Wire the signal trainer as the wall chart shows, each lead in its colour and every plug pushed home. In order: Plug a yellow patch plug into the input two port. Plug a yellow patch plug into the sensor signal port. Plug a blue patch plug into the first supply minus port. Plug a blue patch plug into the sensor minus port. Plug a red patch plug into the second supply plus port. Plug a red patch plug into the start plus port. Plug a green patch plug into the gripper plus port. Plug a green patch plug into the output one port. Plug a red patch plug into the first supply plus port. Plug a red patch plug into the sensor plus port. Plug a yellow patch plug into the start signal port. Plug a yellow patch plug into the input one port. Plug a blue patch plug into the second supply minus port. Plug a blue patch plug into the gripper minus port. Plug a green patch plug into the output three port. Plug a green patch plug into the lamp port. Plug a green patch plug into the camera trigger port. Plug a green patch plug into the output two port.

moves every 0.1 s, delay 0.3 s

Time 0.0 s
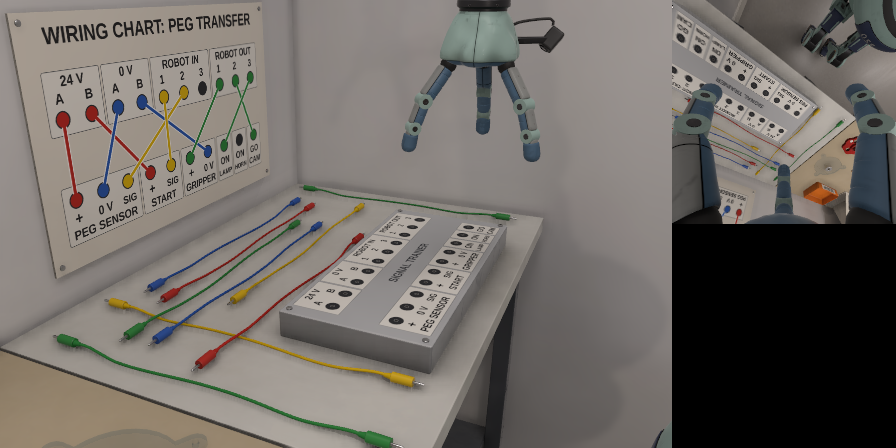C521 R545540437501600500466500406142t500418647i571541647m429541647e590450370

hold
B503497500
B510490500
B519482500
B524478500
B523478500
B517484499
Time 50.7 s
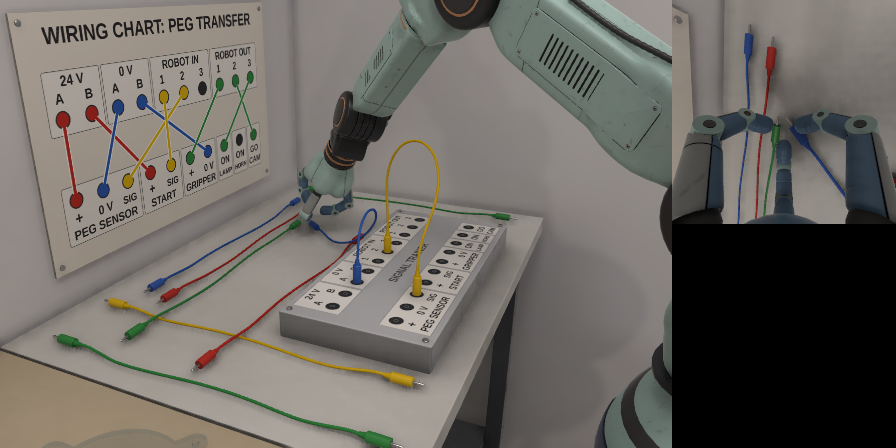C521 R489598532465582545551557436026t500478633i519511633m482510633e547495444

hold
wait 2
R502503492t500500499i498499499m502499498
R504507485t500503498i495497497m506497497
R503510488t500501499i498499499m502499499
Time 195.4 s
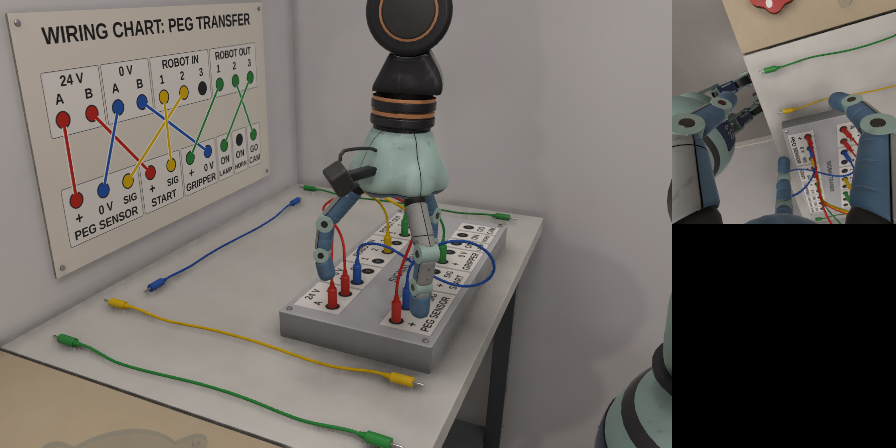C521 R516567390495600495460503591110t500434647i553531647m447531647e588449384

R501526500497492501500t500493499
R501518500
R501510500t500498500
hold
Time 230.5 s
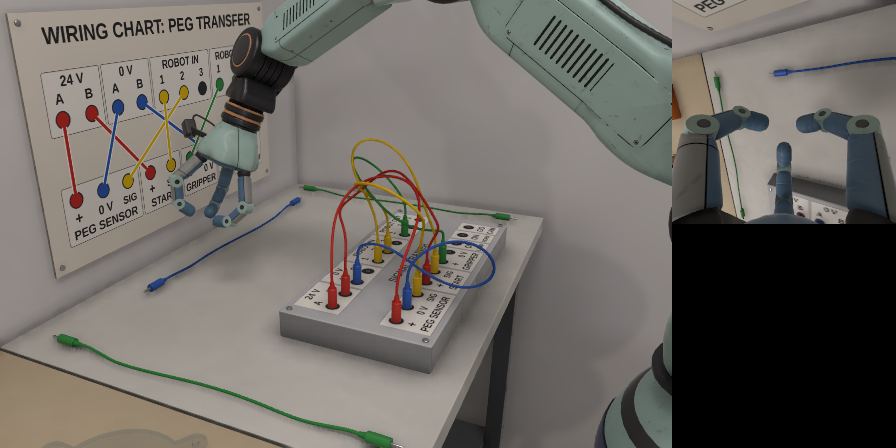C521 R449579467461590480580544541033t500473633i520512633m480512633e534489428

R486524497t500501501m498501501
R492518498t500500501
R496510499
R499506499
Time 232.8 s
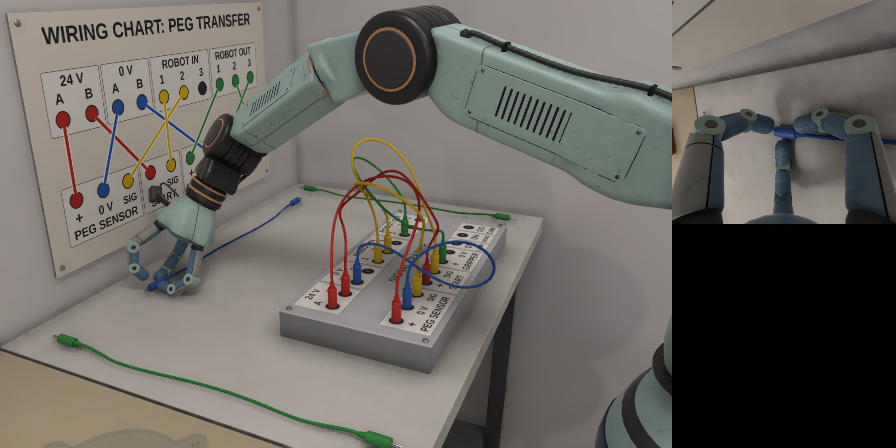C521 R430604466449582475574557536019t500483633i516508633m483508633e524514433

Rt500504498i496499498m505499498
Ri495498498m505499498
Rt500503499m506499498
R499500500t500503499i494498497m507498497
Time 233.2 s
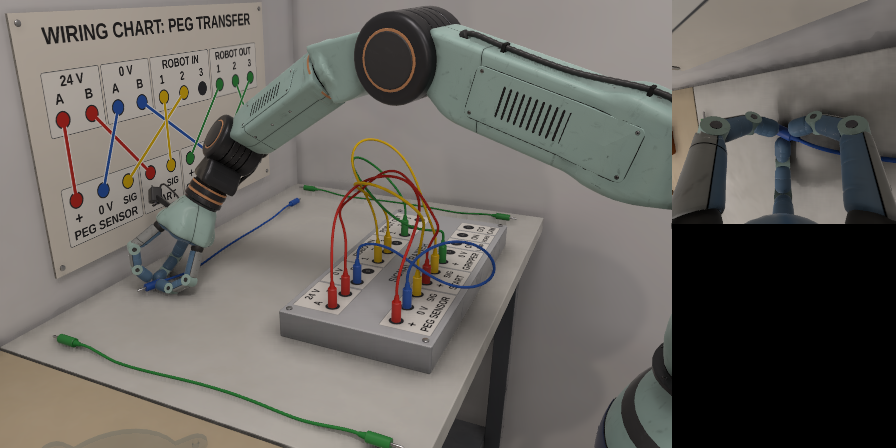C521 R430604466449582475574557536012t500486631i513506631m487506631e523514433

R499496500i493497496m508497496
R501489500t500503499m508497495
R505483502i492497495m509496494
R507479503i491498495m510496493
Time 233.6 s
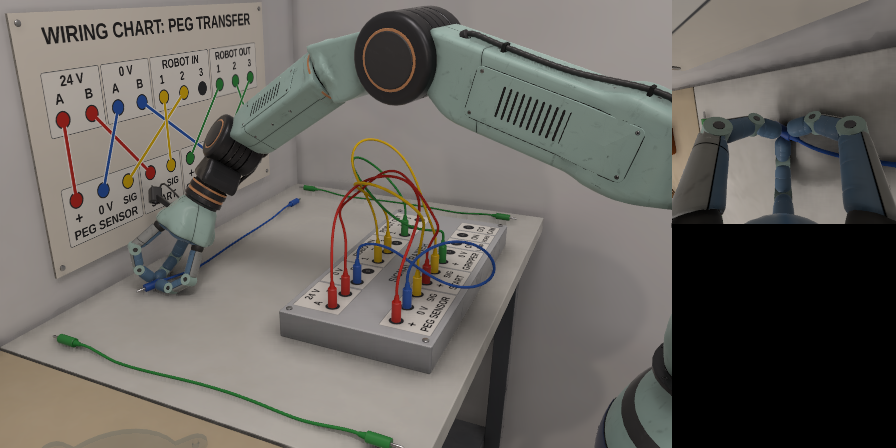C521 R430604466449582475574557535010t500489630i512506631m487506632e524514433

R506477503t500502499i490498494m510496492
R504481502
Rm511496492
hold
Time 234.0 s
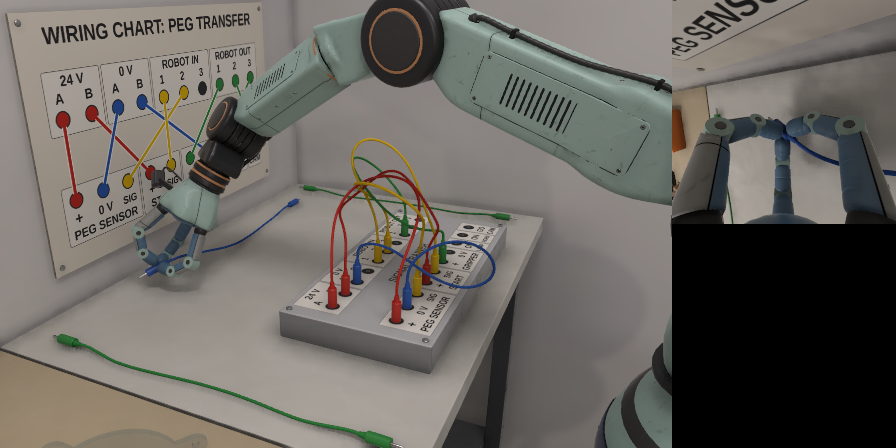C521 R432596467448582475574558535008t500490630i512505631m488505632e525509433

hold
hold
R508492500502500496500m511497492
R517485500505501491500t500501500i490499494
R525480499509502483500m510497492
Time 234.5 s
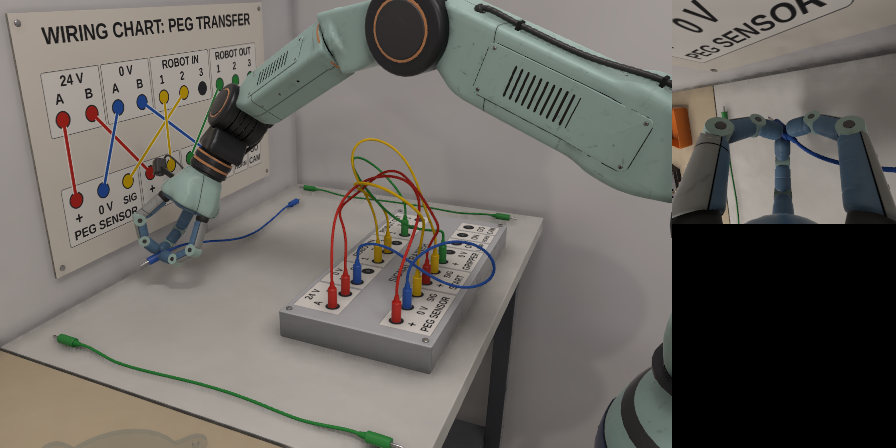C521 R433592467448582475574557536008t500490630i512505631m487505632e527506433

R532481499512502476500
R536485501514503472500
R538491502514503471500
R540495503515503470500i491499495
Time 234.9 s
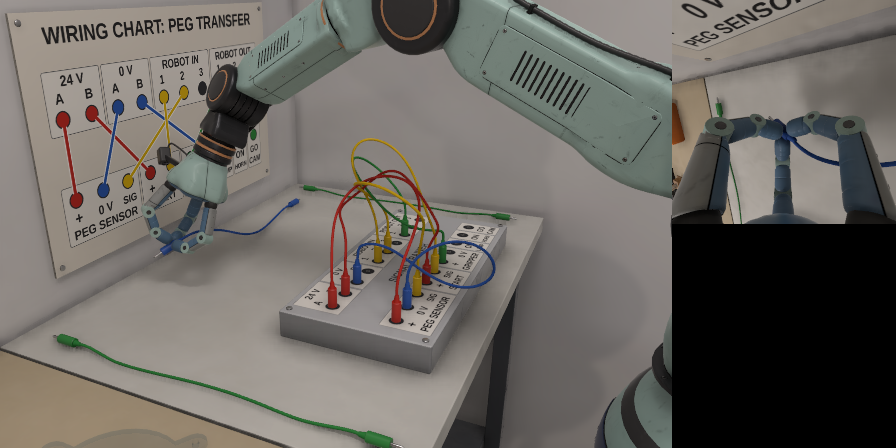C521 R442586467464592484583539539008t500490630i512505631m488505632e529496427

R540500504515503471500m510498493
R541502504515503471500
R541503503515503470500t500500501
R540503500515503471500
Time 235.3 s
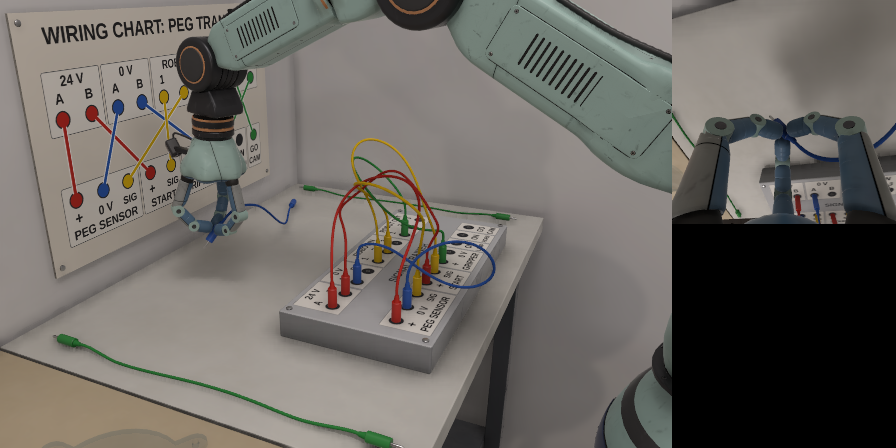C521 R460583469504600506592494539008t500490630i512506631m488505631e526494421

R540502498514503473500
R541502495509502482500
R541503493
R537501491
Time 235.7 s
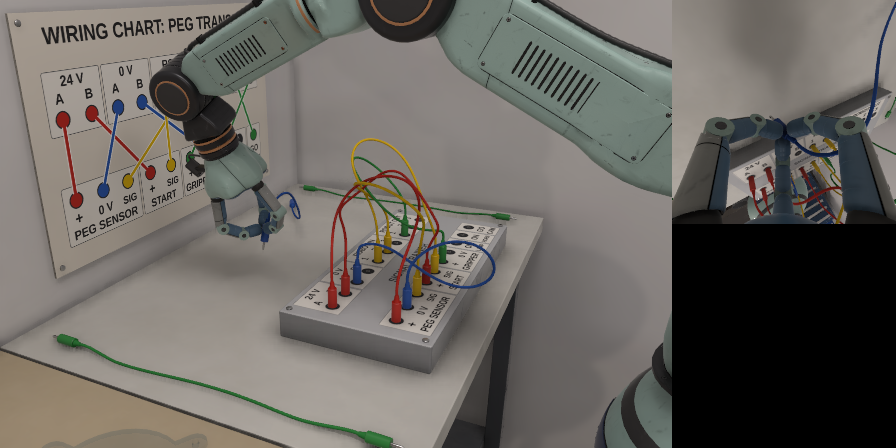C521 R477583471540589524584454530008t500490630i512506631m488505631e523497418

R532501489
R528502487
R527502486t500504498i491496495m509496495
R527501487
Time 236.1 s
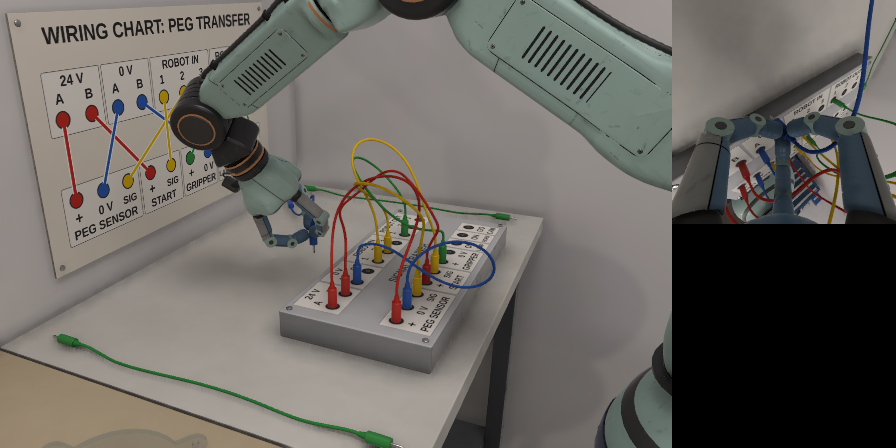C521 R496584468553579530576440525008t500490631i512506631m488505631e528487414

R524500489
R518500491t500504498m510496494
R513501494
R507501497i490496494
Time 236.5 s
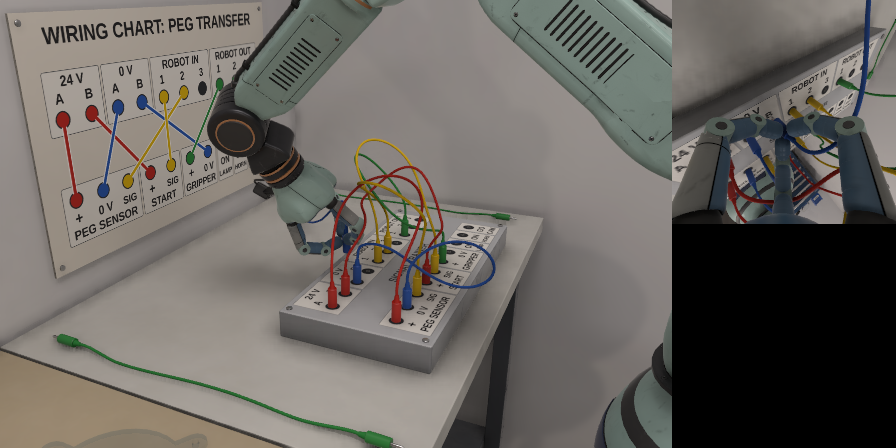C521 R507584463553579530576440525008t500490631i512505632m488505632e533481412

R504500498t500505498
hold
hold
Rm511495492
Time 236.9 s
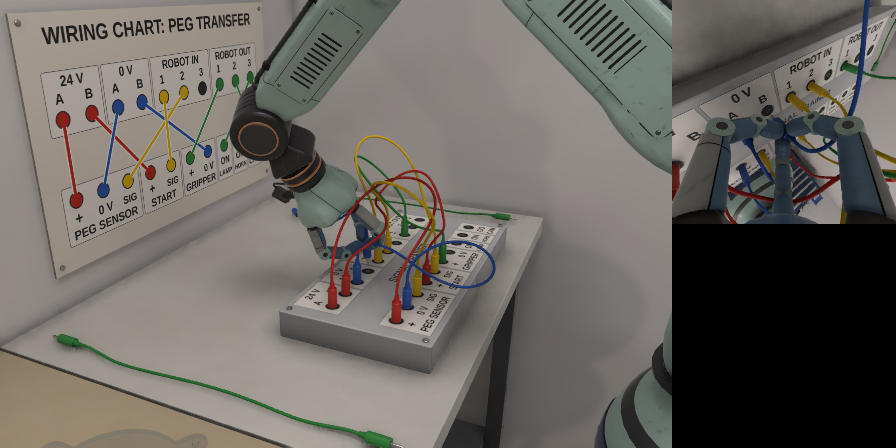C521 R513585460554579530576439525007t500491631i512505632m488505633e536477410

hold
Rm511495493
hold
Ri491496494m510496494
Rt500504498
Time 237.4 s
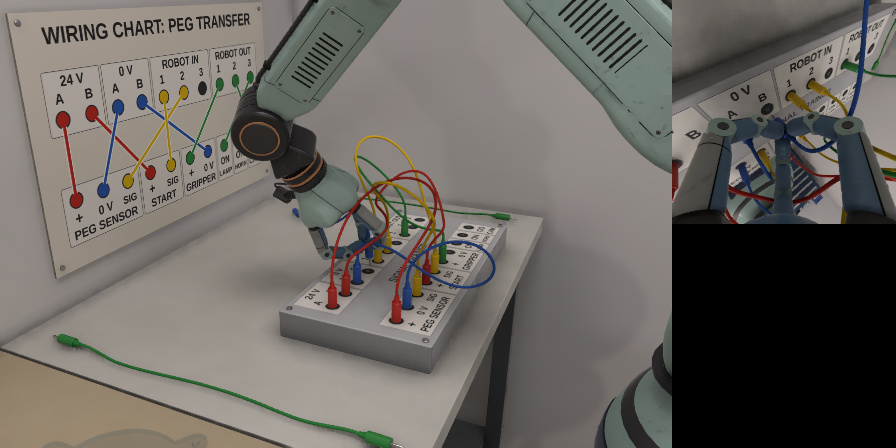C521 R513585460554579530576439524007t500491631i512506633m488505633e536477410

R500500500500499501500t500503498i491496495m509496494
R500501500501497503500i492497495
R501502500503495505500t500502499m508497495
R501502500503495506500i493497495
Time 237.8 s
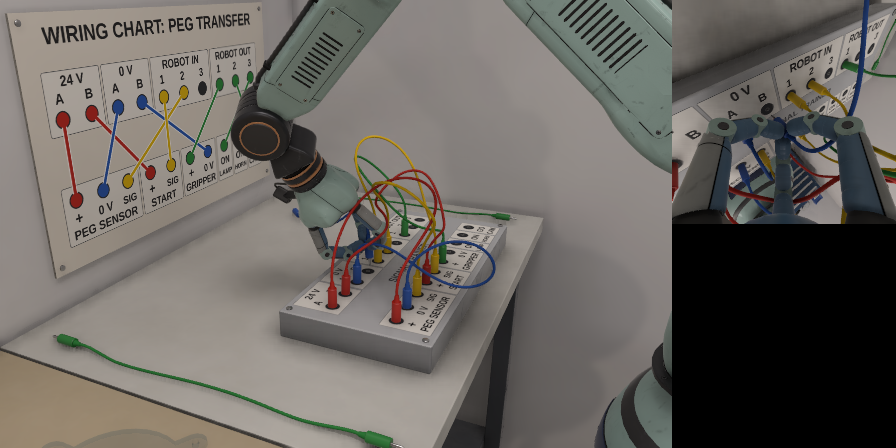C521 R513585460553579530576440525007t500491631i512505633m488505634e536477410

R501502499503495506500
R501503500502496504500i493498496m507497495
R500504500
R500504500
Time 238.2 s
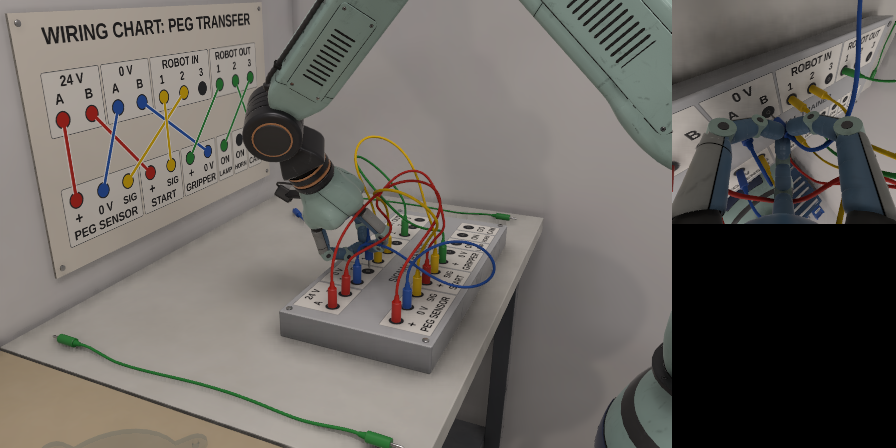C521 R513586460547581535578444527007t500491631i512505633m488505634e538474409

R500505500
R500506500m507498496
R500506500t500501500i494498496
hold
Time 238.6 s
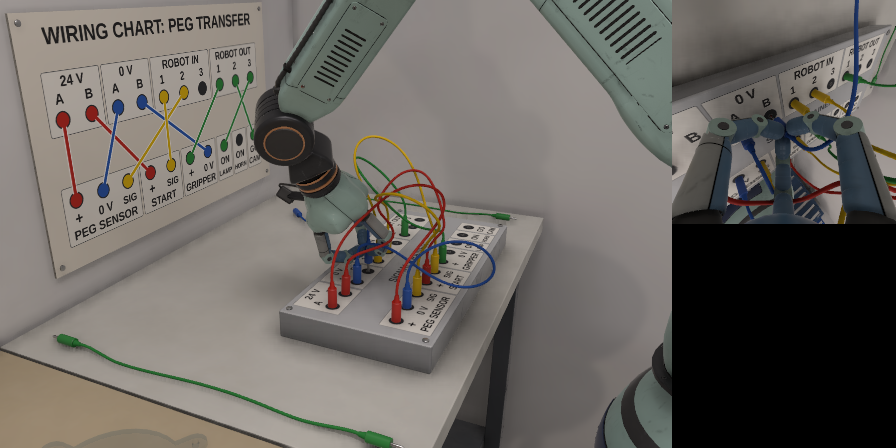C521 R513587460543582538579446529007t500491631i512505633m488505634e539473408

hold
Rm506497496
hold
hold
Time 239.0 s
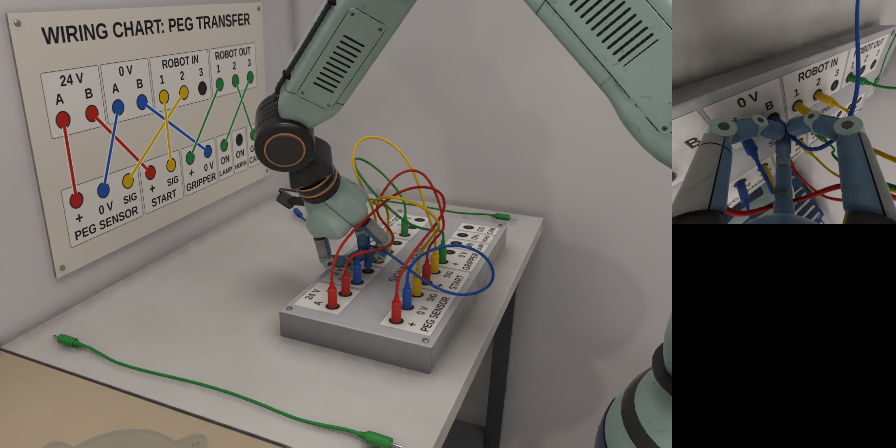C521 R513589460542582538579446529007t500492631i512505633m488506634e538474408

R502502501494498504500
R503501501488496508500t500499500i495499497m504498497
R504501502486495510500t500495501i499501499m501500498
R503501503486494510500t500493502i501502500m499502499
R503501503486494510500i502503501
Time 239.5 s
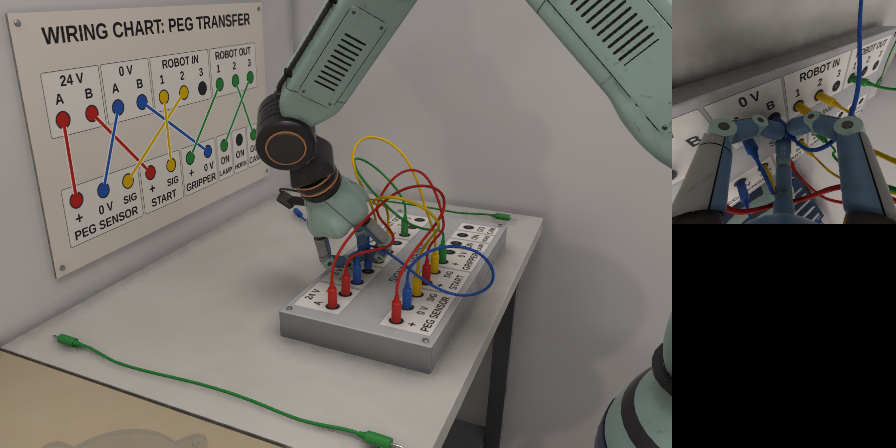C521 R513589460540584535580449532007t500492631i512505633m488506634e540473409

R503501503486495510500i502503501m499504500
R502500502491497507500i501503500
R501499501i500501500m499503500
hold
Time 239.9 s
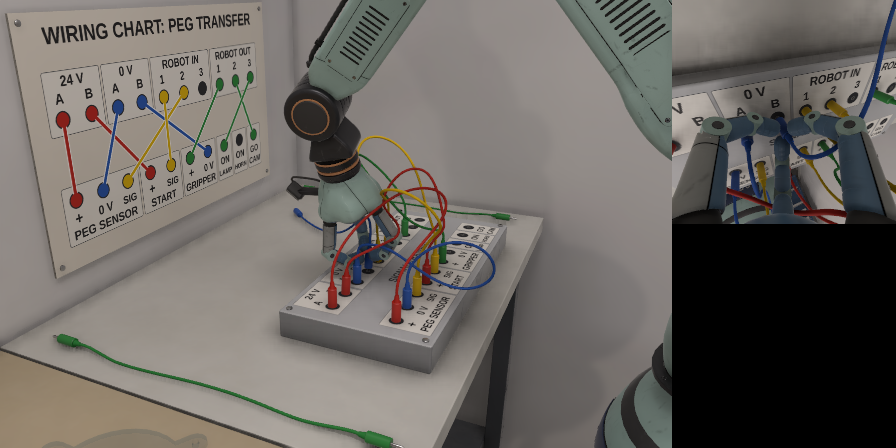C521 R514590460525595519582469547013t500485633i513506632m487505632e547469411

Rt500505500i496497500m504499500
Rm504498500
Rm504497500
Rt500504497i496497497m504497497
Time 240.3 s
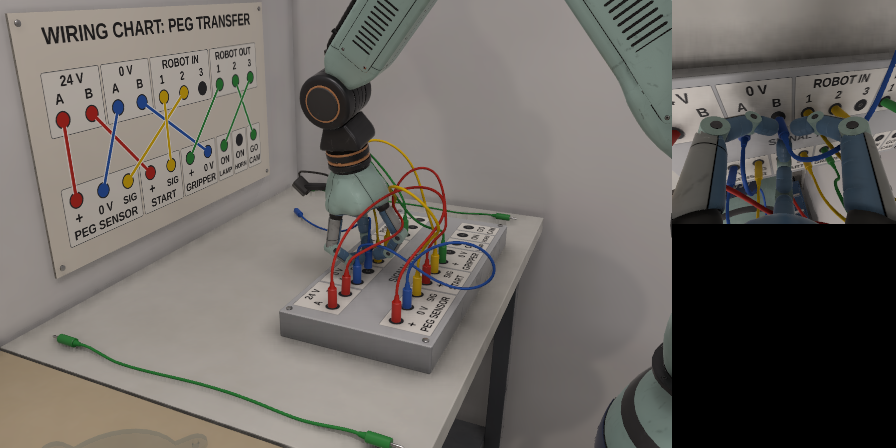C521 R514590460519597512583477551015t500484633i514508633m486508632e549468412

Rt500509494i489494492m510493492
Rt500513491i485491488m515491488
Rt500512492i487492489m513492489
R500501500t500511493i488493491m512493491
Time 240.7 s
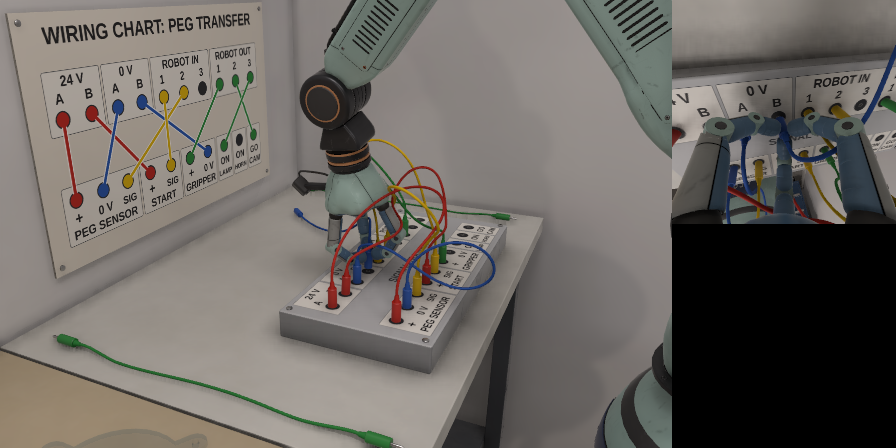C521 R514590460519597512583477551010t500487634i511507633m489507633e549468412

R500502500t500510493i489494492m511494492
R501504500t500509494i490495493m510494493
R501506501i491495493
R501508501t500508495m509494494
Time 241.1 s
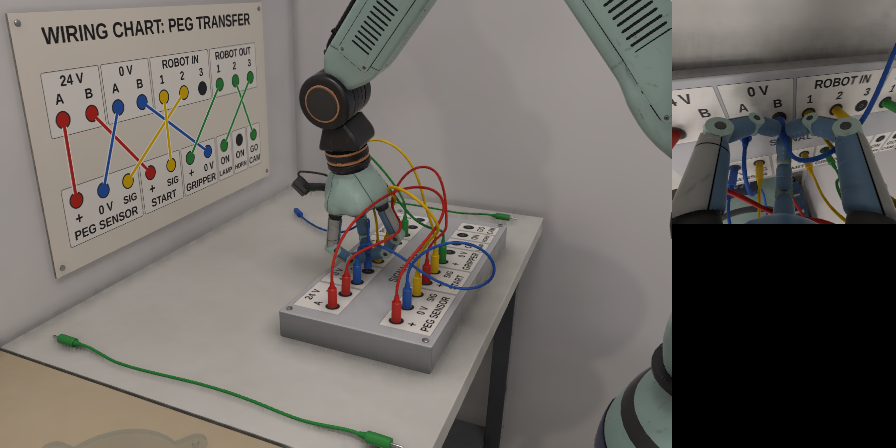C521 R514590460519597512583478551008t500488633i510505632m489506632e549468412

R501509501
R501508501t500509495i490494493m511493493
R501507501t500510494i489493492m511493492
Ri488493491m512492491
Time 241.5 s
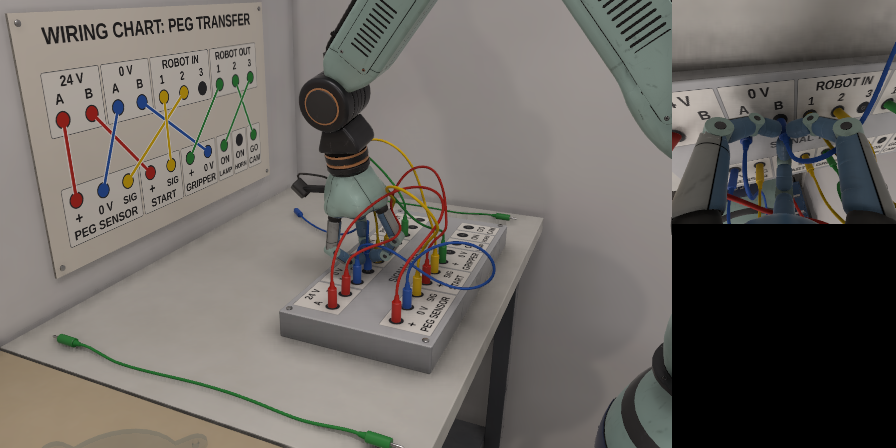C521 R514591460519597512583478551008t500488632i510506632m489507632e548469413

R501507501t500511494m513492491
Rt500511493i487492490m514491490
Rt500512493i486491490
R502506501i486491489m515491489
R502502501
R501499501
R501498501t500507495i491495493m510494493
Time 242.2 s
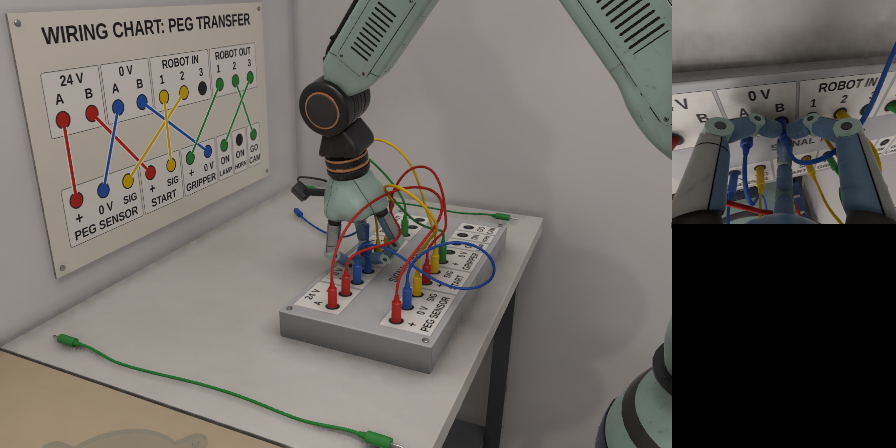C521 R514592460519598512583478551007t500489632i509506631m489507631e548469413

R501496501t500497498i501501498m500500498
R501487501t500491500i509505501m493504501
R500475500t500494500i506504501m495503501
R500462499t500484502i516509502m483510502
